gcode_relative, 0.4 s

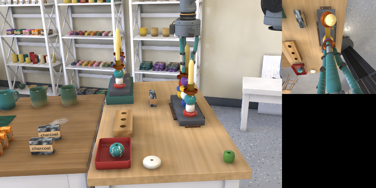R 594 5 196, 0 0 -100, 1 -100 0, 26. Base. Camera -155 914 519, 71 -61 -35, -66 -75 -3

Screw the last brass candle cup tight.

G91 G1 X0.0 Y0.0 Z0.0 A0.0 B0.0 C-46.5 S20.8
